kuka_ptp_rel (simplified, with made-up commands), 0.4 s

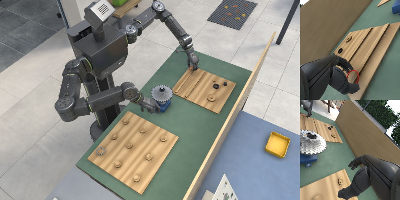R joints 101 47 -92 112 -98 60 -151, 514 -89 211, 0 0 -100, 76 65 0, 64, tips 12 1 104, 20 77 105, 5 77 105, -8 34 55, -18 33 50. L joints 76 103 -99 112 85 -29 -2, 398 469 41, 3 0 -100, -98 19 -2, 37, tips 13 -14 105, 20 -63 106, 5 -64 105, -8 -35 51, -18 -34 47. Torso joints 716. Base. Camera 1067 -626 1259, -45 44 -78, 74 67 -4

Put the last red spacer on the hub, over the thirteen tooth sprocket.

R: PTP_REL {A1 0.03, A2 0.01, A3 0.04, A4 -0.10, A5 0.12, A6 0.03, A7 -0.14}
R: GRIP(64.1)
L: PTP_REL {A1 0.06, A2 0.22, A3 0.64, A4 0.01, A5 0.63, A6 -0.65, A7 -0.48}
L: GRIP(21.8)
L: SET_middle({middle_x 0.0, middle_y 0.1, middle_z -0.1})
L: SET_little({little_x 0.9, little_y 0.0, little_z -1.4})
